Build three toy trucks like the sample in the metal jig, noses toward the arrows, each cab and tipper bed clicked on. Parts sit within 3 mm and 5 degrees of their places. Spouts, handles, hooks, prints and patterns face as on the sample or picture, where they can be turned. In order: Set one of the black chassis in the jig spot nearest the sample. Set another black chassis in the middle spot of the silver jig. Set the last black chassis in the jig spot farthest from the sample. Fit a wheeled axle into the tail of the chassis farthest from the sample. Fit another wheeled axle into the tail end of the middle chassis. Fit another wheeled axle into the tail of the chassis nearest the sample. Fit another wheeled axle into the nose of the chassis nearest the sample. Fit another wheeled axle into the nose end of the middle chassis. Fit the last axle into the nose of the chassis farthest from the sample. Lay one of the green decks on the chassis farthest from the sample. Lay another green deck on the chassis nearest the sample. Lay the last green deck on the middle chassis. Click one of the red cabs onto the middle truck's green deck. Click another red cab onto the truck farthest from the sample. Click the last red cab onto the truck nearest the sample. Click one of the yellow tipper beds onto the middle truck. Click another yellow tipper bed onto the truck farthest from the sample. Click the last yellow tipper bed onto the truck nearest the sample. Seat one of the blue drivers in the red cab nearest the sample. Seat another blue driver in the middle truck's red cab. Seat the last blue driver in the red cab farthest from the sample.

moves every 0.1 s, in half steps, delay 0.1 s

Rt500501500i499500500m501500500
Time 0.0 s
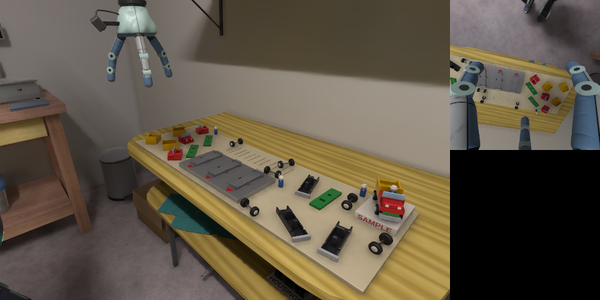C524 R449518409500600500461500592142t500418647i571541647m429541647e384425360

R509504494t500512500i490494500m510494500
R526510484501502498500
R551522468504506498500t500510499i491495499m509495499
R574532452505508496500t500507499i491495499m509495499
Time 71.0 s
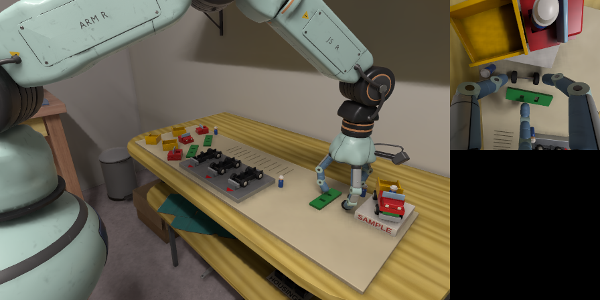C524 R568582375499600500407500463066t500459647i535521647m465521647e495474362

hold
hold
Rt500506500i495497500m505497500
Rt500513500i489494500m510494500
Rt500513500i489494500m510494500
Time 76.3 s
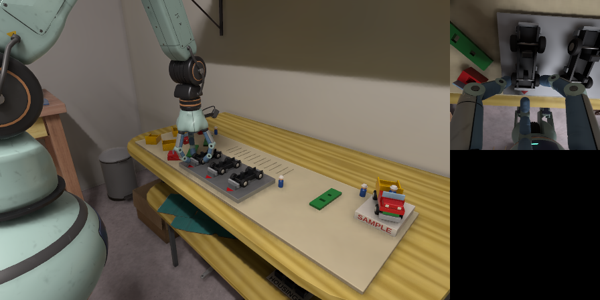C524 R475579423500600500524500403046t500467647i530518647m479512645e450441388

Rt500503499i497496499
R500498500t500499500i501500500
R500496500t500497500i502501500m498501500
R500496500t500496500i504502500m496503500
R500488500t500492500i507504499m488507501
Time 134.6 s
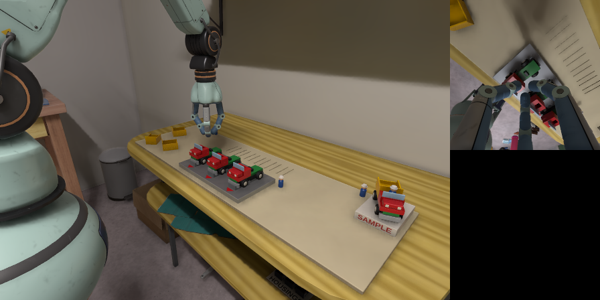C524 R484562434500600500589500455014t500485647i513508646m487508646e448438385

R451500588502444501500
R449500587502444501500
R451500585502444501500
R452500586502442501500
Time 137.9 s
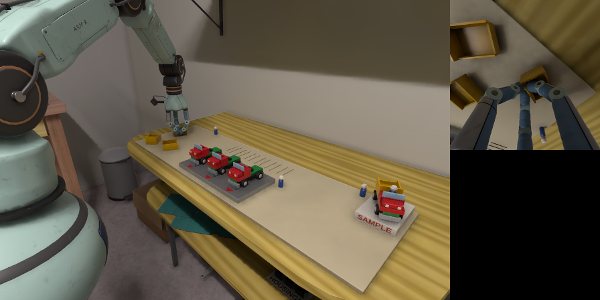C524 R451583492500600500567500574005t500491648i510506647m491505647e436472422

Rt500501499i499499499m503498499
Rt500509497i491495495m508496495
Rt500515493i484491490m514492489
R504488495t500517490i479488486m519489485
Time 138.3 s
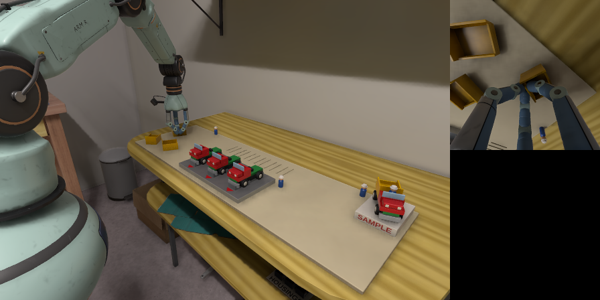C524 R451583492500600500567500574001t500493646i510506646m494504646e436472422

R508468489500498500500i480489487m518489486
R523450468500494500500t500515491
R545442434500490500500
R563448410500488500500
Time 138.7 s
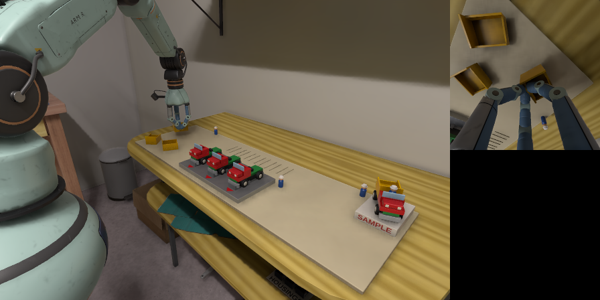C524 R455575487500600500565500576000t500494646i509506646m495504646e437466418

R570462400500486500500
R574476398497484500500
R576484395497484500500
R575492394498484499500
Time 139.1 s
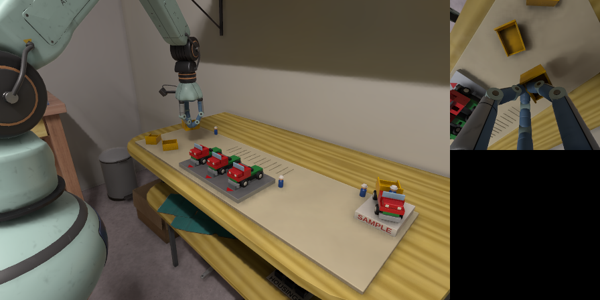C524 R470568465500600500556500583000t500494646i509506646m495504646e443451404

R576496392498486499500
R575500394498486499500
R575500396498484499500
R576500395498484499500
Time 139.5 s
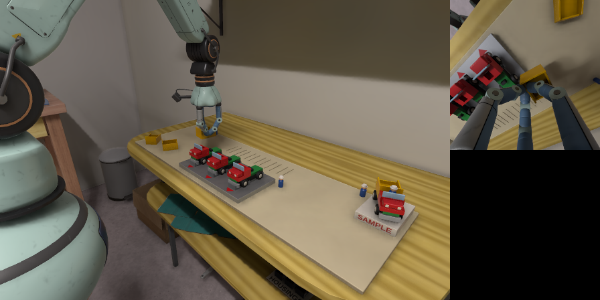C524 R486567442500600501546499589000t500494646i509506646m495504646e450444392

R576500392498484499500
R569500402498486499500
R558502416497488500500
R541504443497492500500
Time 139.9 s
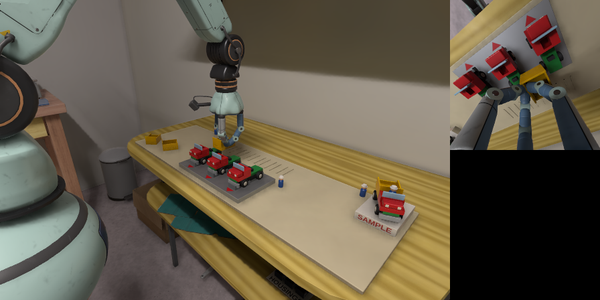C524 R501567419500600501536499593000t500494646i509506646m495504646e456440381

R521508471498496499500
R507508490
R501506498
hold
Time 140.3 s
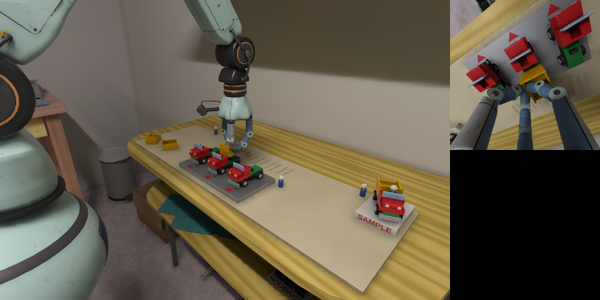C524 R506568413500600500533500594000t500494646i509506646m495504646e460441378

R500500500
hold
R500500497
R497504493
R496510492
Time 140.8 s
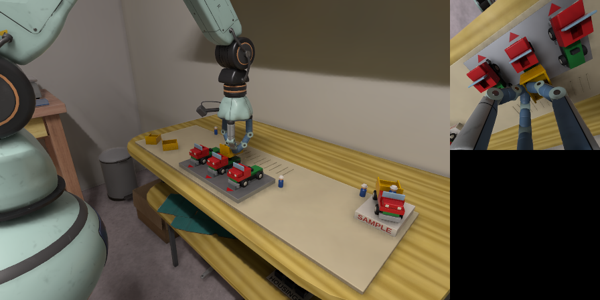C524 R506569413500600500533500594000t500494646i509506646m495504646e460441378

R498516496500502500500
R498516499
R500510500
R500504500
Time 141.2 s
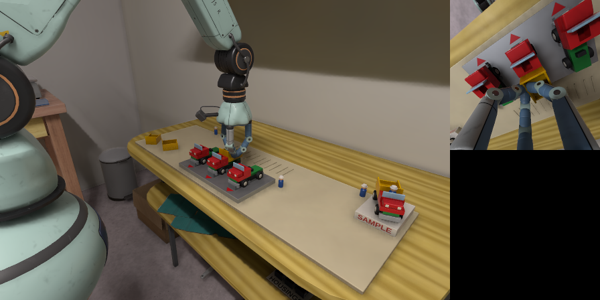C524 R505572412500600500534500594000t500494646i509506646m495504646e461442379

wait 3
Rt500509494i486492491m512493491
Rt500498498i496498497m501499497
Rt500491501i503502501m493503501
Rt500491501i504502501m493504501
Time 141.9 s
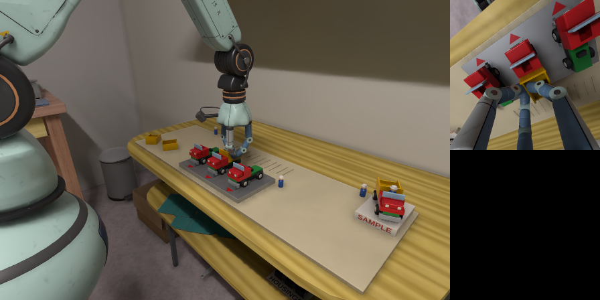C524 R505572412500600500534500594002t500492645i510506646m493503645e461442379

Rt500492502i504503501m493505502
R500498500t500497501m496503501
R500488500i501500500m499501500
R499478502500494500500t500501500
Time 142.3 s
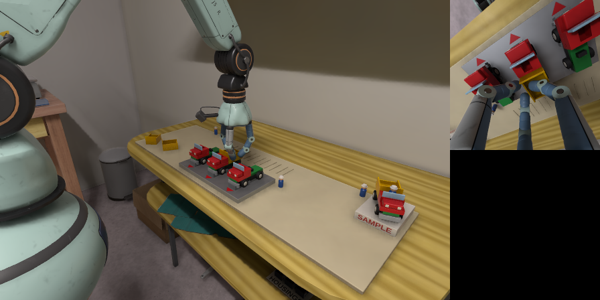C524 R505572412500600500534500594016t500484647i514508647m486508647e461442379

R496474509500470500500
R490476517500444500500
R488486521500432500500
R486496519500434500500
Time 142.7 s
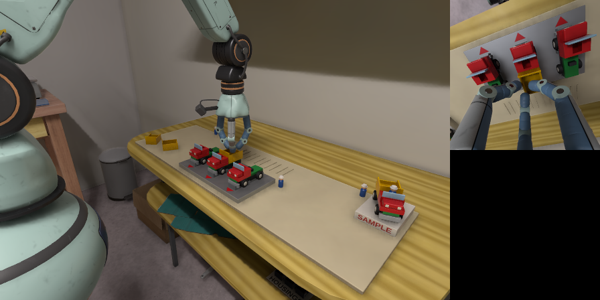C524 R504566415500600500506500600015t500485647i514508646m487508646e458440378

R492500511500460500500
hold
hold
hold
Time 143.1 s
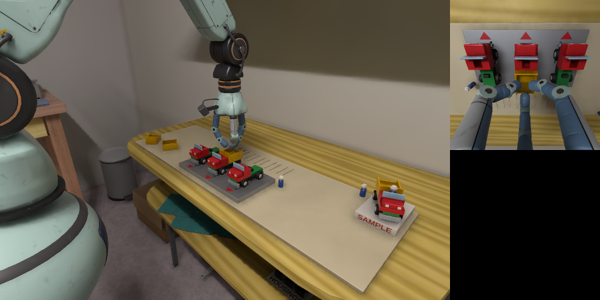C524 R502566417500600500482500598015t500485647i514508646m487508646e457439379

Rt500505500i496498500m504498500
R500502500499498502500
R500514500t500505500i496498500m504498500
R500526500500500500500t500505500i495498500m504498500
R500528500t500505500i496498500m504498500
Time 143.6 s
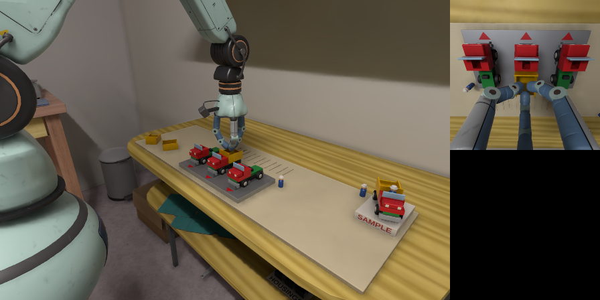C524 R502568417500600500481500598006t500490647i510506647m490506646e458440379

R500524500t500505500i495497500m504497500
R498522499i495497500m504497500
R500520500t500504498i496497498m504497498
R500520500t500510494i489493492m513492492
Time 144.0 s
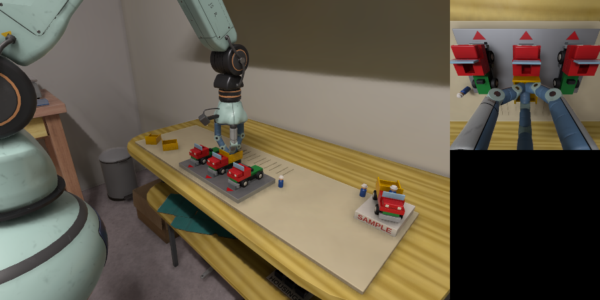C524 R502573417500600500481500598000t500494647i506503648m493504648e460443381

R500522500t500516490i482490486m520489486
Rt500518489i479488484m522487484
Rt500518490
Ri480488485
hold
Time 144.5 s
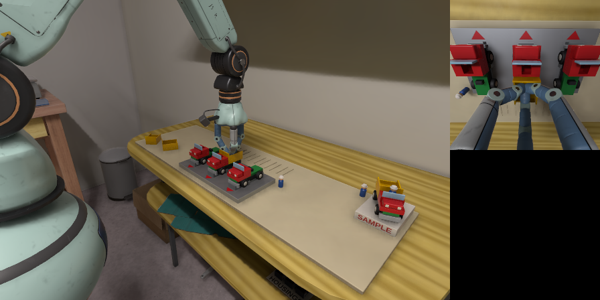C524 R502573417500600501481499598000t500495647i505503646m494504647e460443382

R500516500
R500502500
R500486500
R500470500
R498462499
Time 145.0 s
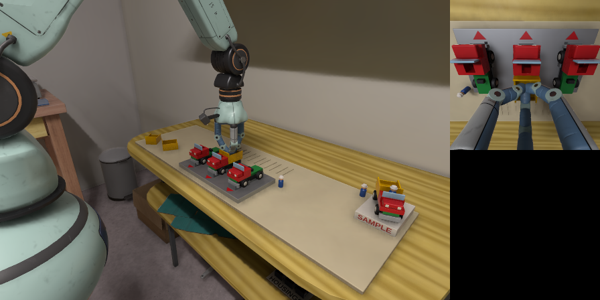C524 R502571417500600500481500598000t500495647i505504646m494504647e460442381

R498476499
hold
R502500501
hold
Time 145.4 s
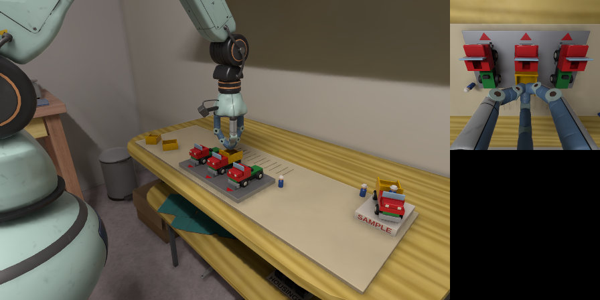C524 R502567417500600500481500598000t500495647i505504646m494504647e457440379

R499498502t500517490
R489488509t500511493i486491490m514491490
R474480523t500498497i499499496m502499496
R446486547500498500500t500489500i508505500m493504500
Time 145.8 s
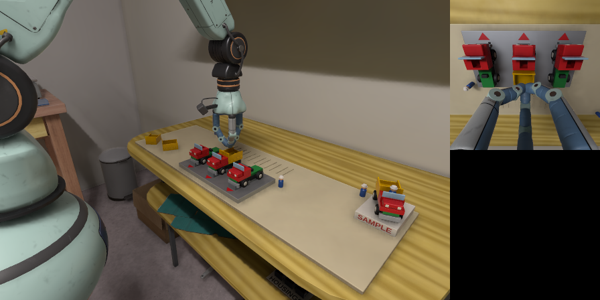C524 R500565418500600500481500598000t500494647i506504647m494504647e456439379

R422494570500496500500t500489500i508505500m492505500
R410498580t500492501i507505502
R408500582502498501500
R408500582502496501500m499500500
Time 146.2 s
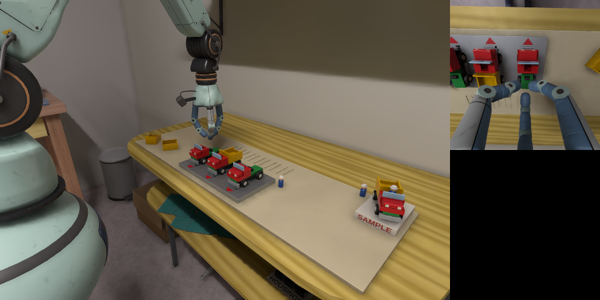C524 R484564433500600500480500598016t500483646i513508646m487508646e449438384

R406500582t500501500i500499500
R407504581502496501500i500499500m500499500
R408508582502496501500i499499500
R410516580
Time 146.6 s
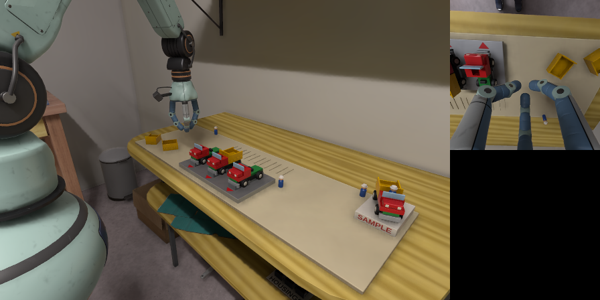C524 R464564451501600500477500597016t500484646i514508647m486508646e441440393

R412528577500496503500
R431538561
R453542540
R478534521
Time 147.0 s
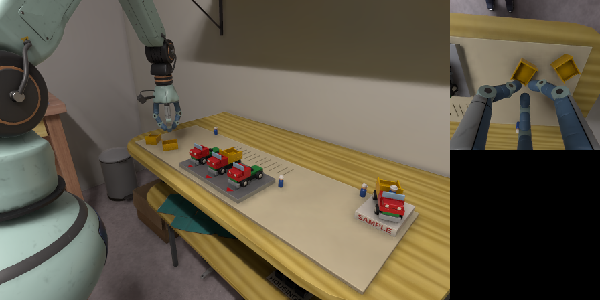C524 R448571466500600499475500597015t500484646i513508647m486508646e435447404

R493520507
R500508500
hold
hold
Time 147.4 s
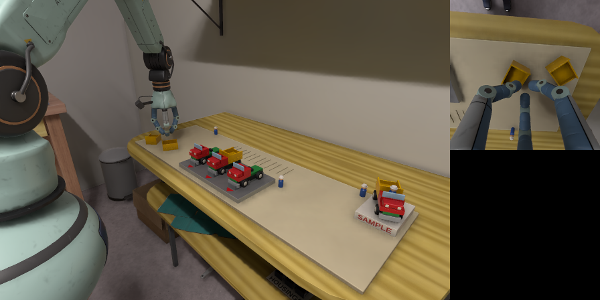C524 R446574468500600500475500597015t500484646i513508647m486508646e434450407

hold
R502514501
R500528503
R499534502
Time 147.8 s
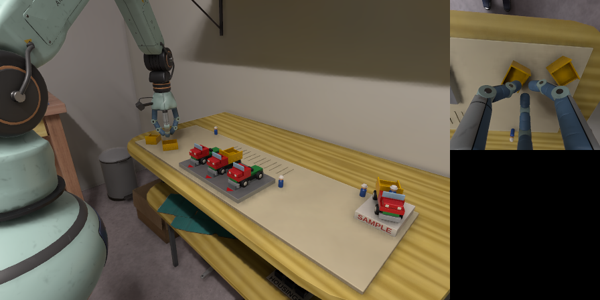C524 R446577468500600500475500597015t500484646i513508647m486508646e434451408

R499532502
R500526500
R500516500
hold
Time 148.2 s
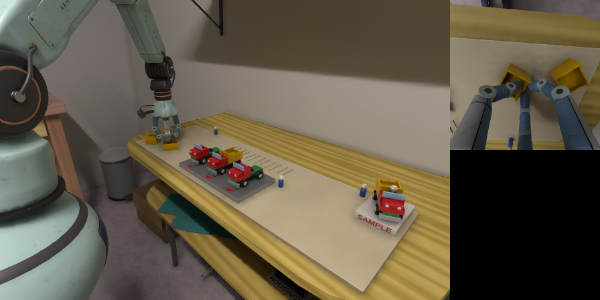C524 R446583468500600500475500597015t500484646i513508647m486508646e435455411

R500502500
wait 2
Rt500504500i495497499m504498500
hold
Rt500504500i495497500m504498500
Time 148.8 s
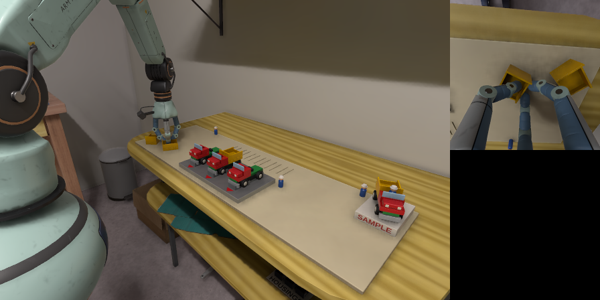C524 R446583468500600500475500597012t500486646i512507647m487507646e435455411

Rt500504500i501500500m504498500
Rt500504500m504498500
Rt500499500m504497500
Rt500503498i493496497m505497497
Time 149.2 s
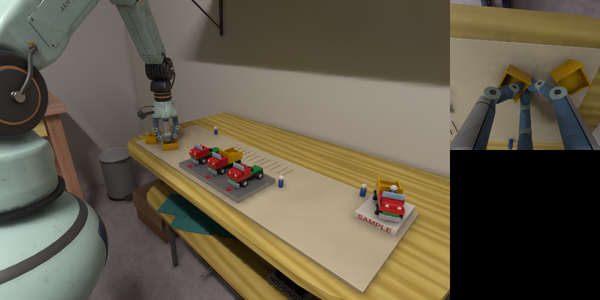C524 R446583468500600500475500597007t500490647i511507647m491506647e435455411

Rt500509495i486491493m512492492
Rt500516491i480488487m518489486
Rt500516491i482489488
R500496500
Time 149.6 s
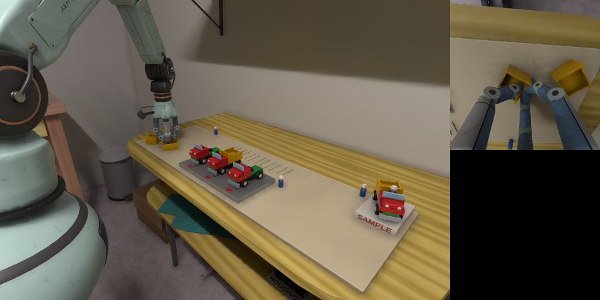C524 R446583468500600500475500597001t500491646i506504645m494504645e435455411

R503476500500498500500i484489489
R506450495m515489489
R524420480500492500500
R545402466500486500500
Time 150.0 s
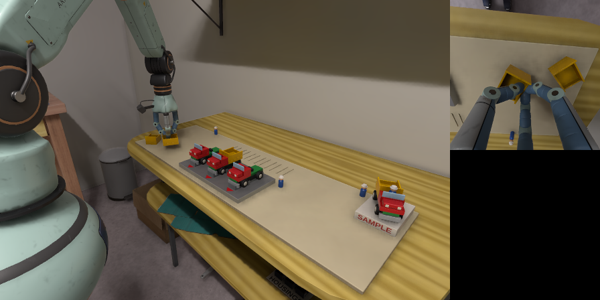C524 R447576467500600500473500596000t500491646i506504645m494504645e434452409

R565408451498480499500
R580426442498474499500
R591450433498470499500
R596472429498468499500
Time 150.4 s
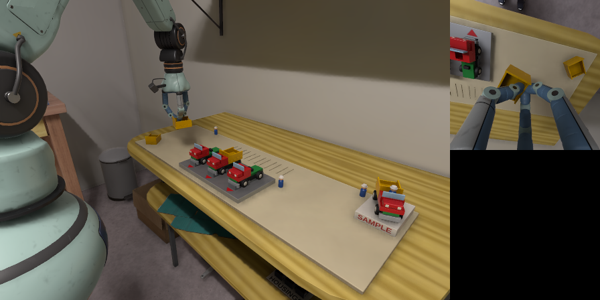C524 R462557456500600501457499590000t500491646i506504645m494504645e438440394

R599502428498468499500i485488489m514488489
R593528434498470499500
R569552449498478499500
R542564469498486499500
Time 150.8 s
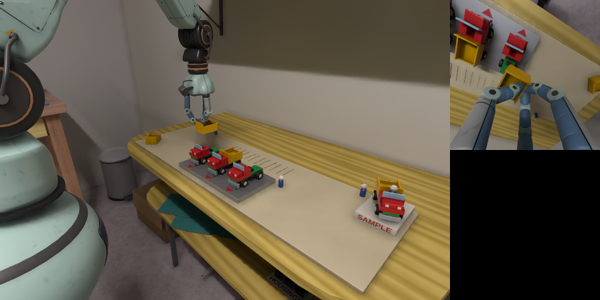C524 R482559441500600500438499579000t500491646i506504645m494504645e445438387

R518552486
R506528495
R501510498501500498500
Ri486487489m514487489
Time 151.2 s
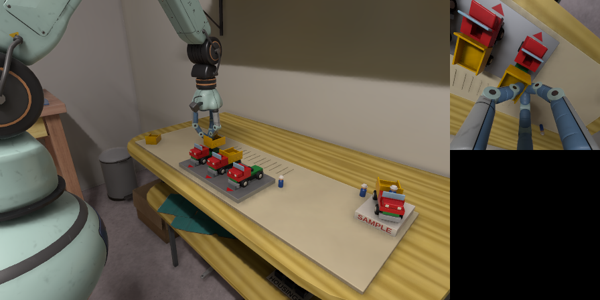C524 R485568438500600500435500576000t500491646i506504645m494504645e451442389

hold
hold
R493502500500498500500
R485506497
R488514496500498500500
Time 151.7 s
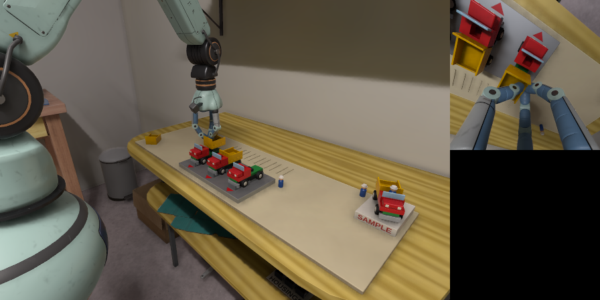C524 R485569438500600500434500575000t500490646i506504645m494504645e451442389

R496518499
R502514501m513487489
R500508500
R500504500
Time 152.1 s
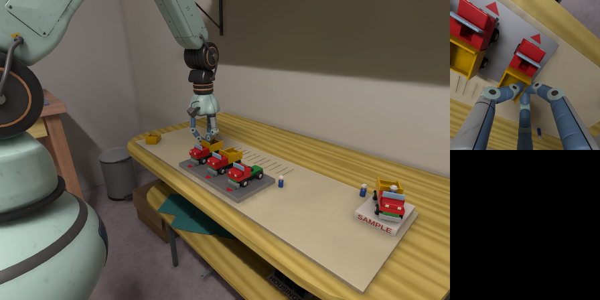C524 R483572437500600500434500575000t500490646i506504645m494504645e451443391

hold
Ri487487489
hold
Rt500512494i490491493m510491493
Rt500504498i497497498m503496498
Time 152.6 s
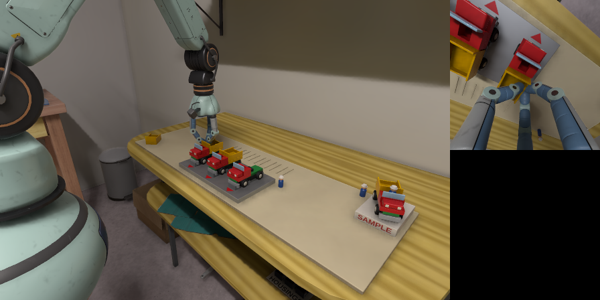C524 R483572437500600500434500575000t500490646i506504645m494504645e451443391

Rt500499500i501501500m499501500
Rt500497500i503502500m497501500
Rt500497500i503502500m497502500
hold
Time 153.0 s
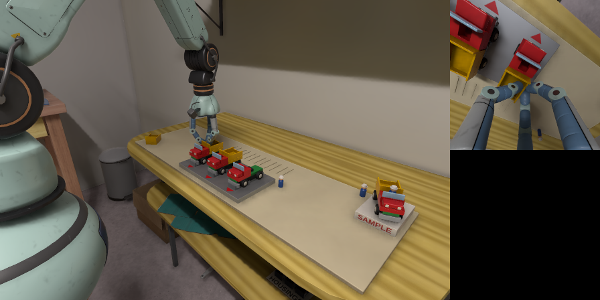C524 R483572437500600500434500575005t500487646i508505645m492505646e451443391

Rm498501500
Ri502501500m497501500
R500498500t500499500i503501501
R500488500m497501501
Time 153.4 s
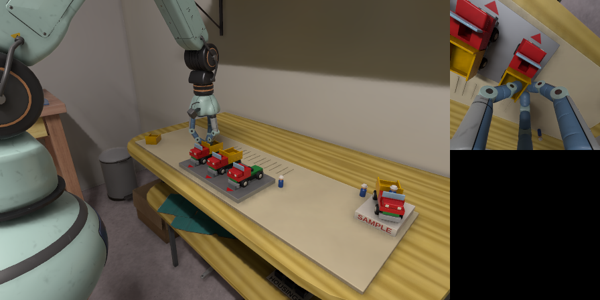C524 R483572437500600500434500575010t500486646i511507646m489506646e451443391

R501476498500504500500t500499500i502501501m498501501
R509472491500530500500t500499500
R516476485500556500500
R520486482499568502500
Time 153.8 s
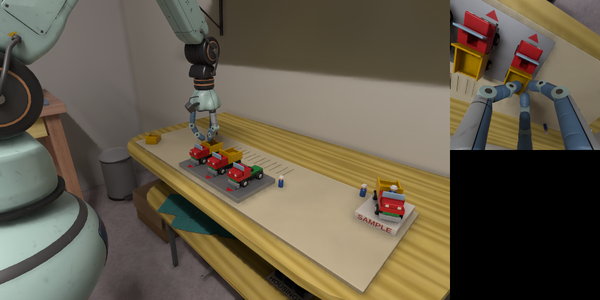C524 R485567436500600500446500584014t500485646i513507647m487507646e450441389

R519496484499566502500i501500500
R511500491500540500500
R502500497500514500500
hold
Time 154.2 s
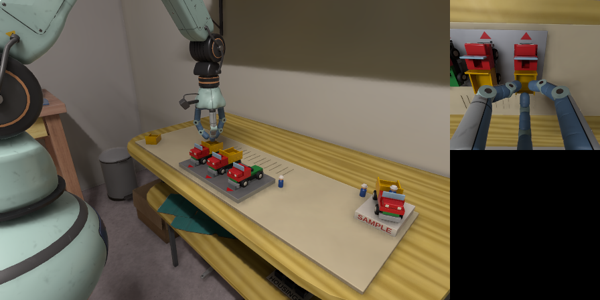C524 R488566433500600500481500598015t500484646i513508647m487507646e451440386

hold
R501500498t500505500i496498500m504498500
R501502498500500500500
R500514500t500505500i495498500m505498500
R500528500t500505500i495497500m505498500
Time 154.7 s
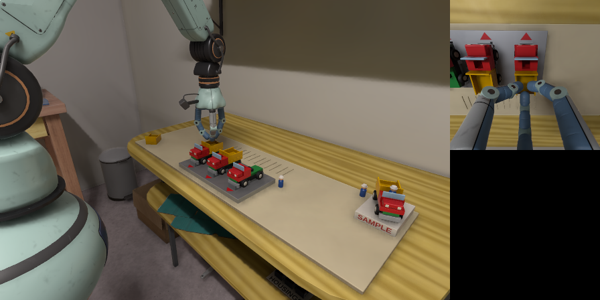C524 R488567433500600500481500598008t500489647i511506647m490506647e451440386

R500530500t500505500i495497500m504498500
R500526500t500505500i495497500m505497500
R500522500t500502499i497498498m503498498
R500518500t500506497i491495495m509494495
